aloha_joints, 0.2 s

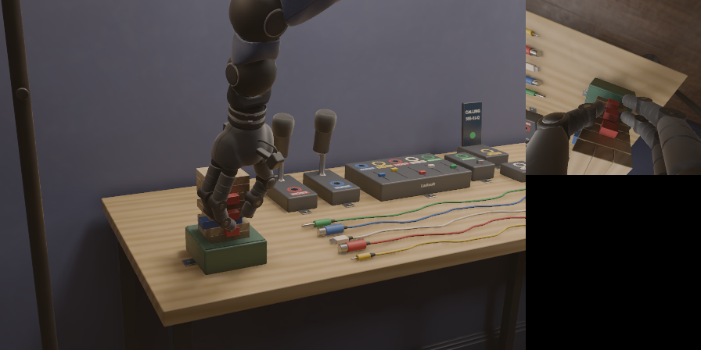R joints -17 119 -5 110 -62 4 85, 583 -744 116, 7 -24 -97, 85 53 -7, 28, tips 0 -26 177, 15 24 178, -15 24 178. Torso joints 609. Base. Camera 678 307 532, -13 -94 -31, -99 13 0
[-0.288, 2.078, -0.082, 1.926, -1.082, 0.061, 1.491, 0.18, 0.000, -0.026, 0.177, 0.015, 0.024, 0.178, -0.015, 0.024, 0.178, 0.609, 0.000, 0.000, 0.000]

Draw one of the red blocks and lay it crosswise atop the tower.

[-0.291, 2.073, -0.085, 1.918, -1.078, 0.058, 1.483, 0.17, 0.000, -0.025, 0.177, 0.015, 0.023, 0.178, -0.015, 0.023, 0.178, 0.609, 0.000, 0.000, 0.000]
